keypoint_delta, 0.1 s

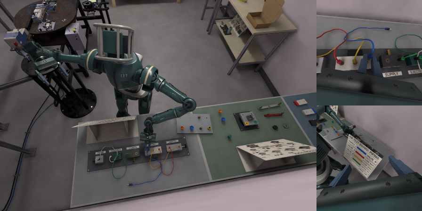R -582 738 580, 57 58 -59, -51 -32 -80, 110. L -51 1137 265, -6 70 -71, -100 0 9, 12. Base. Camera 2099, 2 88 48, 100 -3 0

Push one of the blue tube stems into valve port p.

R500500500 L500514503513500499489500501 B500500500
